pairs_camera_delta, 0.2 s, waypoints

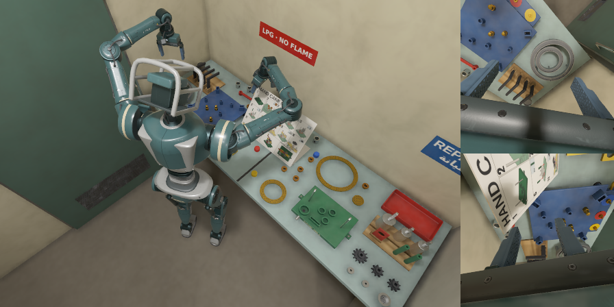R 145 -367 1468, -22 37 90, -62 66 -42, 53. L -311 -530 1407, 2 56 83, -96 -23 17, 110. Base. Camera 2153, -2 -56 -83

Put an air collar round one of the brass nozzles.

R: position x=+27 y=-3 z=-20 rotation rx=+1.3 ry=-0.5 rz=+2.1 | L: position x=+0 y=+0 z=+0 | base forward=+0 left=+0 turn_left=+0.0
